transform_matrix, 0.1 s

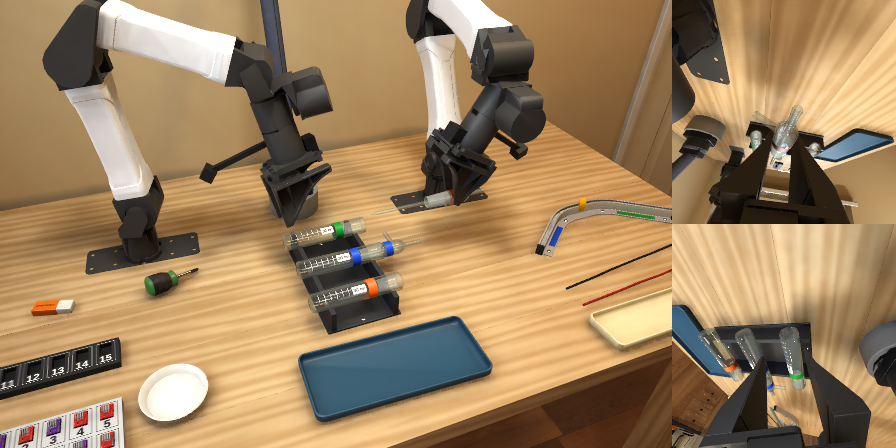R 164 -51 99, 24 23 -94, -96 -6 -27, 50. L 205 249 105, 0 -50 -87, 100 5 -3, 25. Camera 895 -179 617, -77 23 -59, 29 96 -1
right matrix: 0.123 -0.962 0.244 0.164 -0.970 -0.065 0.235 -0.051 -0.210 -0.266 -0.941 0.099; gripper: 0.050
left matrix: -0.058 0.998 0.003 0.205 0.864 0.052 -0.501 0.249 -0.500 -0.027 -0.865 0.105; gripper: 0.025

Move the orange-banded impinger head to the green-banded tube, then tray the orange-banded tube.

right matrix: 0.123 -0.962 0.244 0.154 -0.970 -0.065 0.235 -0.051 -0.210 -0.266 -0.941 0.099
left gripper: 0.015
